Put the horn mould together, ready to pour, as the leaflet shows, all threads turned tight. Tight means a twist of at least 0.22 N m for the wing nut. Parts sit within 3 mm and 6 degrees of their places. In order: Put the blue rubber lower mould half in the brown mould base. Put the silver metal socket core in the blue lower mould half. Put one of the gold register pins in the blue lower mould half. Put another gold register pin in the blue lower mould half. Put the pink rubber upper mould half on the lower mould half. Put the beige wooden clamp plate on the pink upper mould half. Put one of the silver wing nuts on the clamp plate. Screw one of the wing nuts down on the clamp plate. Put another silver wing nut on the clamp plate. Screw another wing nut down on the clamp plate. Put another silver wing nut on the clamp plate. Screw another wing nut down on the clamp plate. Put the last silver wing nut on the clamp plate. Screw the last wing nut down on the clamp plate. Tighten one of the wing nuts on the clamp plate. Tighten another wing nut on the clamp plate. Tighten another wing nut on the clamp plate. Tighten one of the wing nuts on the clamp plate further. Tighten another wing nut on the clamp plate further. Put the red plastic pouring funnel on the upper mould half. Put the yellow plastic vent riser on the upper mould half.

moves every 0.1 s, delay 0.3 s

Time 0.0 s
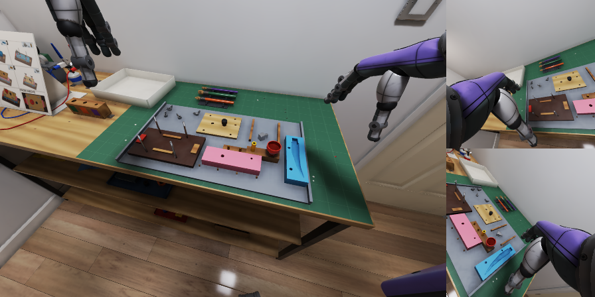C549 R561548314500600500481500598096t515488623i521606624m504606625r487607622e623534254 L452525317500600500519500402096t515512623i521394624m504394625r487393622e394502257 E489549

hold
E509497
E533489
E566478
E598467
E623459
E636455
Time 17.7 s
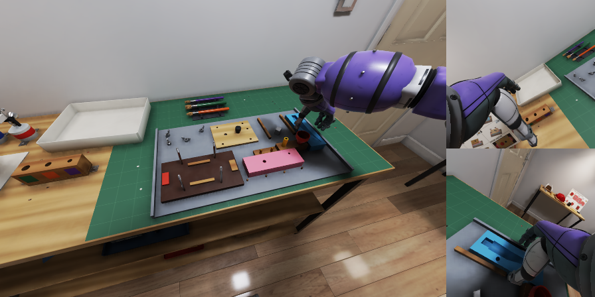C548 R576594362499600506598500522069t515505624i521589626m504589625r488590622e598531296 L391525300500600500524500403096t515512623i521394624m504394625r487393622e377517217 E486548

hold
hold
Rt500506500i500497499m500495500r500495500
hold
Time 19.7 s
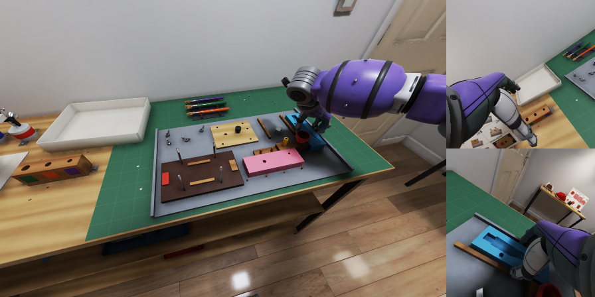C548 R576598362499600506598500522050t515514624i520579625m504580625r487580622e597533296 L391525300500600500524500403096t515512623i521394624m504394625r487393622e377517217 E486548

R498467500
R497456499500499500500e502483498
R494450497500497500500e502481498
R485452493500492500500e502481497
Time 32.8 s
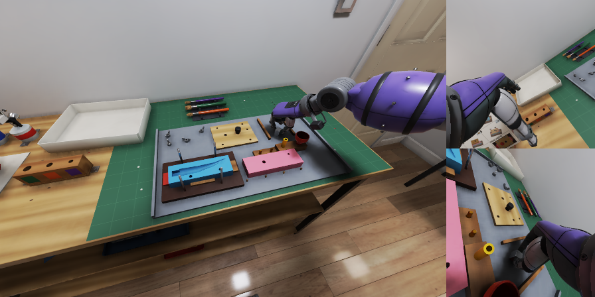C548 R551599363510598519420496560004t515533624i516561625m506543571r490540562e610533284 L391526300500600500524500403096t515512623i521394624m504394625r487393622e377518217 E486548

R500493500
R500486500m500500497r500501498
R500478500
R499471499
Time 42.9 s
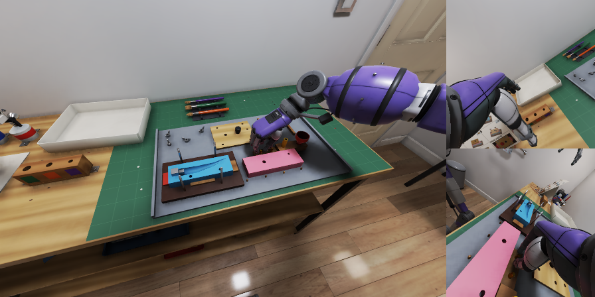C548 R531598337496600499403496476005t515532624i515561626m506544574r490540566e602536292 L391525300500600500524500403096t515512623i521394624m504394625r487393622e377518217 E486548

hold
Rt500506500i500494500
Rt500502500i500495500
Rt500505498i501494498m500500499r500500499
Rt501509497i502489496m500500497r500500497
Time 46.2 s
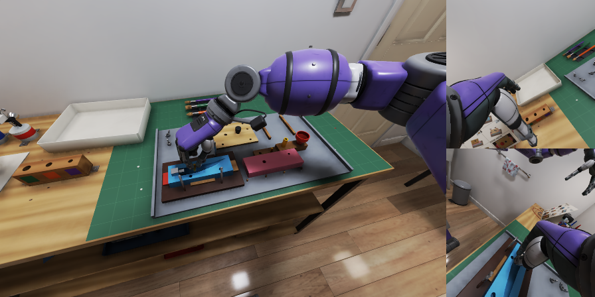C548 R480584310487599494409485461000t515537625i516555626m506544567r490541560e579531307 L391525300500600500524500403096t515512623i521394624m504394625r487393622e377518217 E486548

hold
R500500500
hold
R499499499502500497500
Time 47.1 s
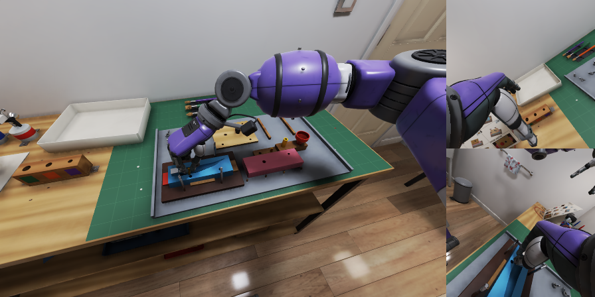C548 R477585309490599497409490460000t515537625i516555626m506544567r490541560e574530309 L391525300500600500524500403096t515512623i521394624m504394625r487393622e377518217 E486548

R500500500500500499500
hold
hold
R500502500
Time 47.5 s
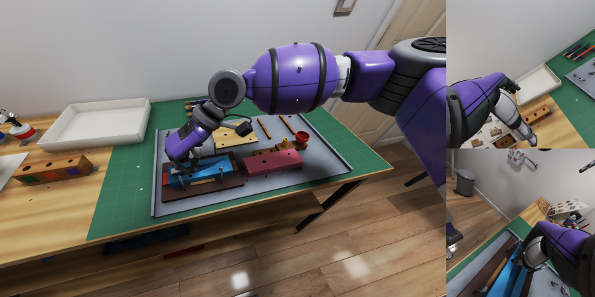C548 R477585309496600502409497460000t515537625i516555626m506544567r490541560e572528310 L391525300500600500524500403096t515512623i521394624m504394625r487393622e377518217 E486548

R500504499501500499500
R500505499
R500504500
R500505500e500499500
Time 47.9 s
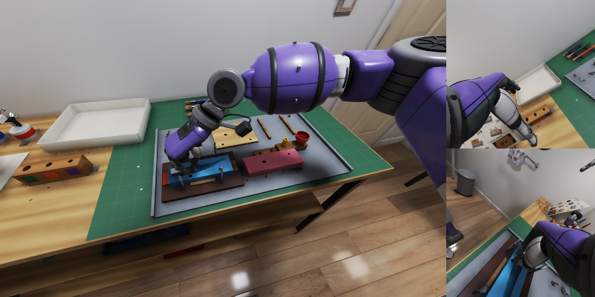C548 R477586309496600502409497460000t515537625i516555626m506544567r490541560e572527310 L391525300500600500524500403096t515512623i521394624m504394625r487393622e377518217 E486548

R500505500
hold
R500502500
hold
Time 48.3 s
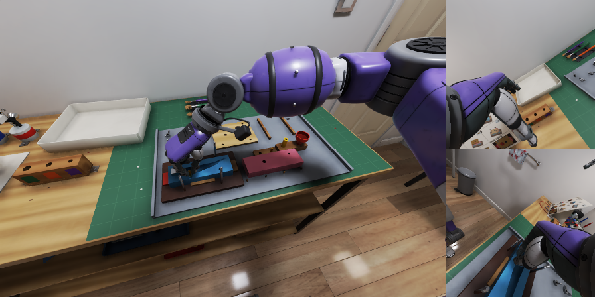C548 R477588309497600502409499460000t515537625i516555626m506544567r490541560e571528310 L391525300500600500524500403096t515512623i521394624m504394625r487393622e377518217 E486548

hold
R500502500
R500505500
hold
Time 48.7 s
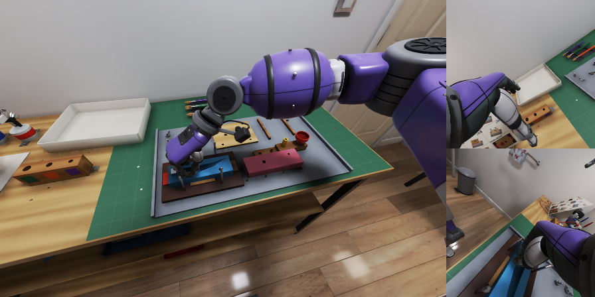C548 R477589309497600502409498460000t515537625i516555626m506544567r490541560e571528310 L391525300500600500524500403096t515512623i521394624m504394625r487393622e377518217 E486548

hold
R500500500
hold
Rt502505499i501495499
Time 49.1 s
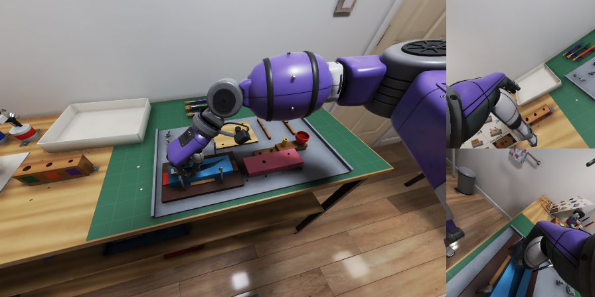C548 R477590309497600502409499460000t515537625i516555626m506544567r490541560e571529310 L391525300500600500524500403096t515512623i521394624m504394625r487393622e377518217 E486548

Rt500502500i500498500
Rt500499500i500501500
Rt500498500
Rt500498499i500502499
Rt500498500i500503500
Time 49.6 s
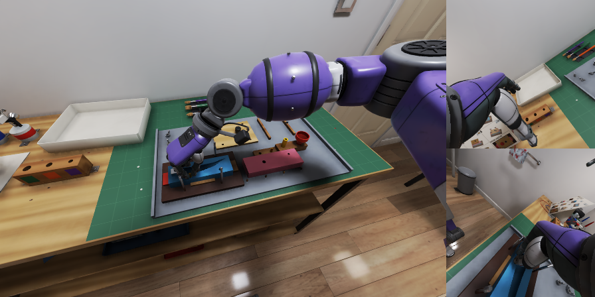C548 R477590309497600502409499460000t515537625i516556627m506544567r490541560e571529310 L391525300500600500524500403096t515512623i521394624m504394625r487393622e377518217 E486548

Rt500495500i499506500m500500501r500500501
Rt500494500i499507500m500499503r500499503
Rm500498504r500499505
Rm500499504
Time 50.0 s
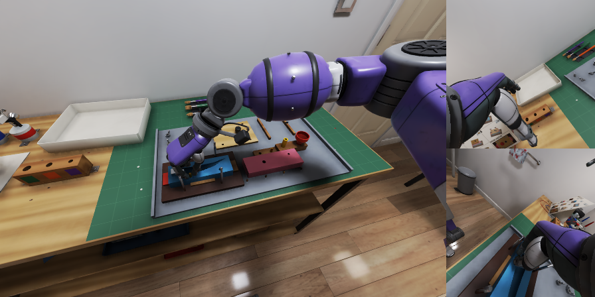C548 R477590309497600502409499460001t515535624i516558626m506544567r490541560e571529310 L391525300500600500524500403096t515512623i521394624m504394625r487393622e377518217 E486548

Rr500500503
Rm500500502
Rm500501502r500500501
hold
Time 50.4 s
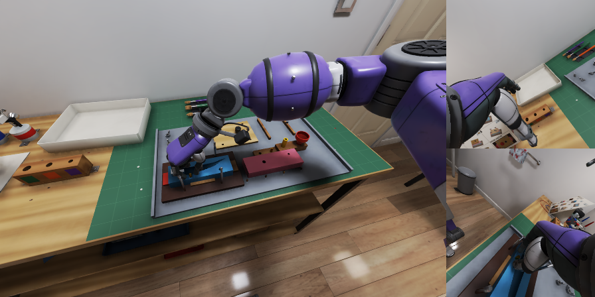C548 R477590309497600502409499460009t515529624i515564626m506542571r490540564e571529310 L391525300500600500524500403096t515512623i521394624m504394625r487393622e377518217 E486548

hold
R500493500t500502499i500497499
R500486500500501500500t501507498i501492498m500500499r500500499
R504481502501505501500t500501500i500498500m500500501r500500501
R510480504502511501500t500504499i500496499m499500500r500500499
R521487510504524501500t500506499i501494498m500500497r500500497e528478487
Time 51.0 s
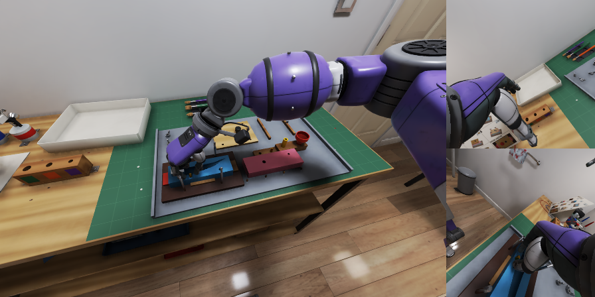C548 R477589309497600502409498460009t515529624i515564626m507543574r490540566e571528310 L391525300500600500524500403096t515512623i521394624m504394625r487393622e377518217 E486548

R531496514506535501500t500499501i500501501m500500501r500500501e536480482
R535499514507540500500t500498501i500501501m500500501r500500501e537497481 Le500500500
R536500515507543500500i499505501r500500502e531509483 Le500500500
R536500518508545499500e520509488 Le500500501
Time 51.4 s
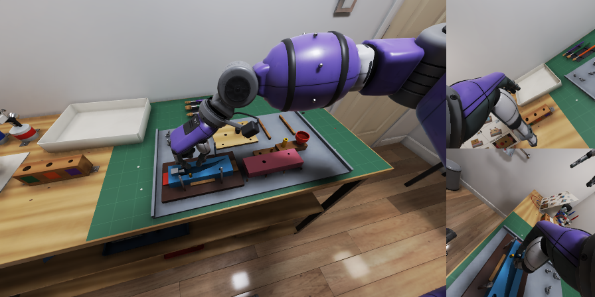C548 R482582311497600507402499478001t515535623i516558624m506543573r490540565e579521307 L391525300500600500524500403096t515512623i521394624m504394625r487393622e377518217 E486548

R537500520508547497500e509505495 Le500500501
R537500520508547495500e496502503
R537500521507547494500e488500508 Le500500500
R538500521505547492500e482498512
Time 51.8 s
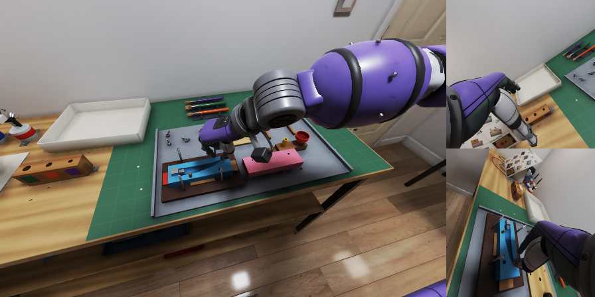C548 R496582317503599516405498532004t515533624i516560625m506543574r490540566e592522300 L391525300500600500524500403096t515512623i521394624m504394625r487393622e377518217 E486548

R537500521504546491500e476493514
R539502522502548490500e475494514
R538501522501547491500e475494512
R538505521500546490500e475490511
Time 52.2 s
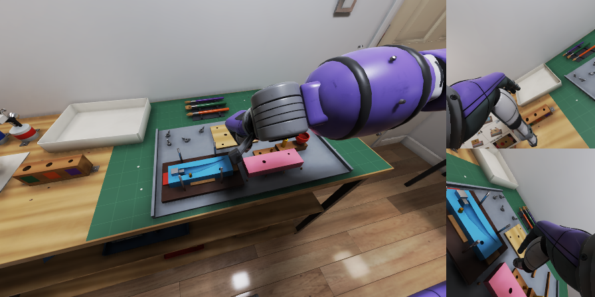C548 R515582327525596516455497589004t515533624i516561625m506543574r490540566e589523302 L391525300500600500524500403096t515512623i521394624m504394625r487393622e377518217 E486548

R536509520498543490500e474483509 Le500499499
R527516516498532493500e477486507
R514524509499517496500e484499506
R504518502500506499500e491505504
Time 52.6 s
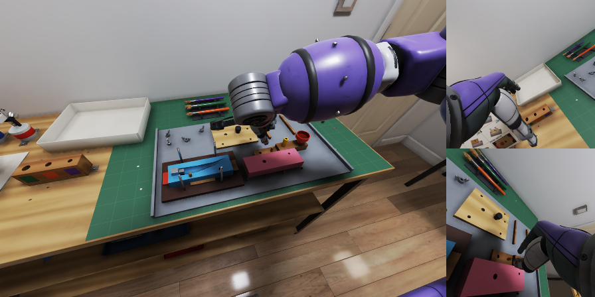C548 R533583335541591494522497597004t515533624i516561625m506543574r490540566e580519306 L391525300500600500524500403096t515512623i521394624m504394625r487393622e377518217 E486548

R501509500
hold
hold
R499507499
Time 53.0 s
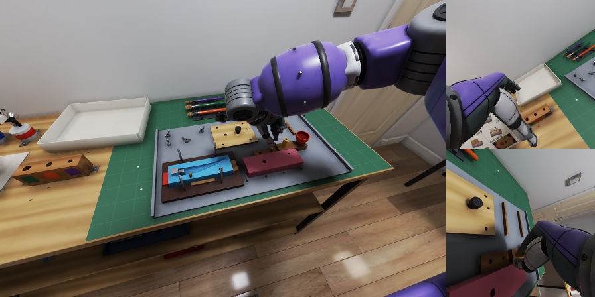C548 R540590339542588479551496586004t515533624i516561625m506543574r490540566e573517309 L391525300500600500524500403096t515512623i521394624m504394625r487393622e377518217 E486548

R499515499
R500518499
R500515500500499500500
R500509500
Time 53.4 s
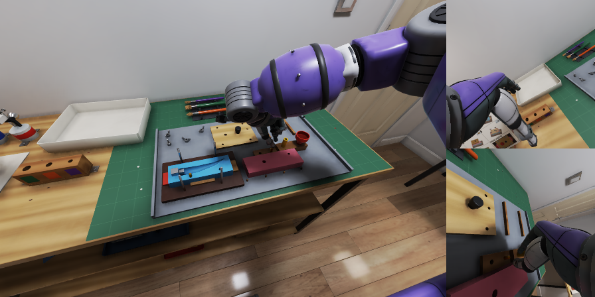C548 R540592339542588479551496586004t515533624i516561625m506543574r490540566e573518309 L391525300500600500524500403096t515512623i521394624m504394625r487393622e377518217 E486548

hold
hold
hold
Rt499503501i500497501
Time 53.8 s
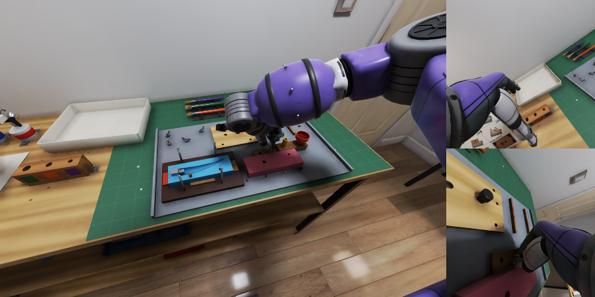C548 R540598339542588479551496586004t515533624i516561625m506543574r490540566e572521310 L391525300500600500524500403096t515512623i521394624m504394625r487393622e377518217 E486548

hold
Rt500504500i501496500
Rt500506500i501493500
Rt501506500
Rt500502499i500497499
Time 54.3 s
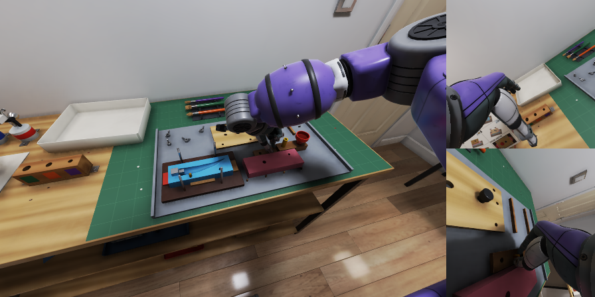C548 R540598339542588479551496586001t515535625i516559626m506543574r490540566e572521310 L391525300500600500524500403096t515512623i521394624m504394625r487393622e377518217 E486548

R500501500t501506497i501493496m500500499r500500499
Rt502510496i502490495m500500497r500500497
Rt502512495i502489495
Rt501510497i501491497m500500497r500500497
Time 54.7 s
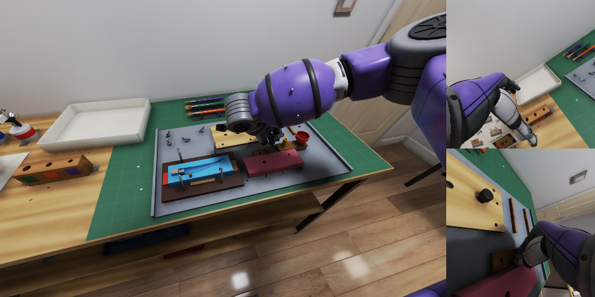C548 R540598339542588479551496586000t515537625i516556627m506543574r490540566e572521310 L391525300500600500524500403096t515512623i521394624m504394625r487393622e377518217 E486548

Rt501506498i501495498m500500497r500500497
Rt501504499i501496499m500500497
Rm500500497r500501497
R500498500m500500497
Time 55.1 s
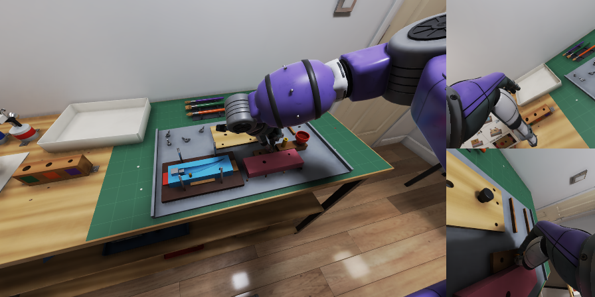C548 R540598339542588479551496586000t515538624i516556625m506544571r490540563e572522310 L391525300500600500524500403096t515512623i521394624m504394625r487393622e377518217 E486548

R500494500
R500489500
R500486500
R497484498500501500500
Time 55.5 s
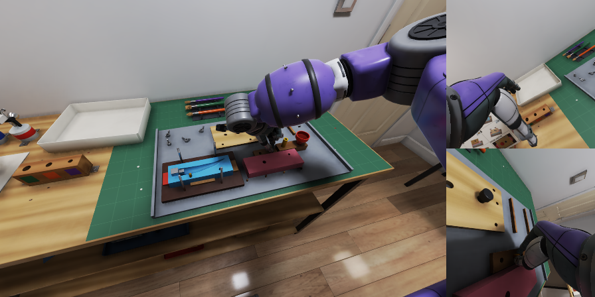C548 R540598339542588479551496586000t515538624i516556626m506544567r490541559e572521310 L391525300500600500524500403096t515512623i521394624m504394625r487393622e377518217 E486548

R493483496e496490500
R483486491500503500500e484489503 Le500499499
R469490484500506500500e466484506
R460493478499507499500e454481506
